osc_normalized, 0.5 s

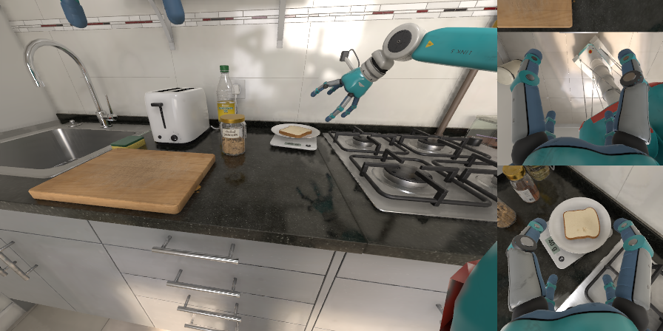R 467 -631 158, 70 0 -72, -51 -70 -49, 120, tips 0 -67 123, 67 0 123, 0 67 123, -67 0 123. L 351 -49 305, 0 0 -100, 0 -100 0, 126, tips 0 73 123, 73 0 123, 0 -73 123, -73 0 123. Camera 149 -55 255, 70 -52 -48, -60 -80 0

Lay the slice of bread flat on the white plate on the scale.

done
